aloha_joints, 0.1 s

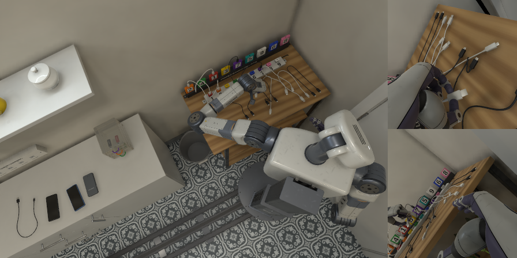R joints -25 12 -10 104 112 -45 -20, 346 -30 841, -4 100 2, 100 3 1, 96, tips 15 -12 123, 21 106 124, 4 106 125, -13 107 122, -28 104 102. L joints -7 60 1 126 63 -70 -28, 415 328 897, 9 24 -97, -59 80 14, 4, tips 18 -33 106, 18 -60 108, 6 -45 64, -10 -42 57, -21 -41 52. Torso joints 723. Base. Camera -270 212 2256, 23 25 -94, 42 -90 -13
[-0.129, 1.051, 0.009, 2.191, 1.108, -1.223, -0.490, 0.04, 0.018, -0.033, 0.106, 0.018, -0.060, 0.108, 0.006, -0.045, 0.064, -0.010, -0.042, 0.057, -0.021, -0.041, 0.052, -0.433, 0.208, -0.170, 1.809, 1.961, -0.779, -0.350, 1.00, 0.015, -0.012, 0.123, 0.021, 0.106, 0.124, 0.004, 0.106, 0.125, -0.013, 0.107, 0.122, -0.028, 0.104, 0.102, 0.723, 0.000, 0.000, 0.000]

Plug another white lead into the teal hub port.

[-0.188, 1.023, 0.039, 2.259, 0.777, -1.164, -0.409, 0.01, 0.018, -0.034, 0.105, 0.018, -0.056, 0.106, 0.006, -0.045, 0.065, -0.010, -0.043, 0.057, -0.021, -0.041, 0.052, -0.433, 0.209, -0.171, 1.811, 1.960, -0.777, -0.347, 1.00, 0.015, -0.012, 0.123, 0.021, 0.106, 0.124, 0.004, 0.106, 0.125, -0.013, 0.107, 0.122, -0.028, 0.104, 0.102, 0.722, 0.000, 0.000, 0.000]
